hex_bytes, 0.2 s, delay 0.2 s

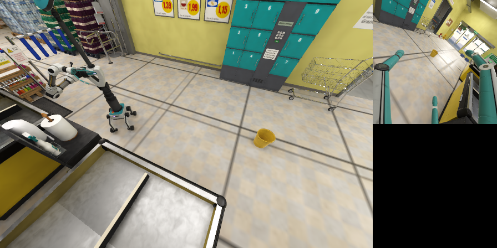R -1103 734 1330, 96 29 2, 6 -12 -99, 175, tips 0 -96 200, 83 48 200, -83 48 200. Base. Camera 1980, 0 77 64, 100 0 0

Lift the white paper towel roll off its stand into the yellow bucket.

80280080B8008008000008008008008008008008008008009798EE7B4
